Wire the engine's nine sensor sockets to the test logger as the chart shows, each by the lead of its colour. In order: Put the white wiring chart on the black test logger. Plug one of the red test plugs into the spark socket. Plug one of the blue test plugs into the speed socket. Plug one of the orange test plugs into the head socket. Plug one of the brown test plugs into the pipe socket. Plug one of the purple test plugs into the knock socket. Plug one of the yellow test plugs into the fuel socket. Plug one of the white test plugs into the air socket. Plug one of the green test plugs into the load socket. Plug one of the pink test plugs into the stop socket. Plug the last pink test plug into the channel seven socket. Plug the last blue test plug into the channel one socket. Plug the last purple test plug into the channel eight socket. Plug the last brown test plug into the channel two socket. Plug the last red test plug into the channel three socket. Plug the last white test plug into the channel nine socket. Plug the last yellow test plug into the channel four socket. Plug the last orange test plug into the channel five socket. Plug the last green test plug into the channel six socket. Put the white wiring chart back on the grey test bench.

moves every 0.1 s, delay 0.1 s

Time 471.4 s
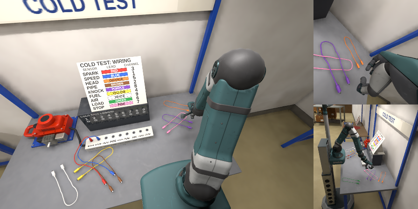C550 R564670377519598502502498600013t518527607i517567607m507543574e548539310 E489550

E610539
E605537
E579528
hold
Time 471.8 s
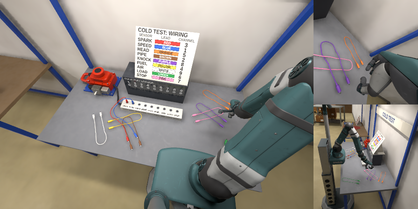C559 R619668338518598494544498590013t518527607i517567607m507543574e576537285 E514559

hold
hold
hold
hold
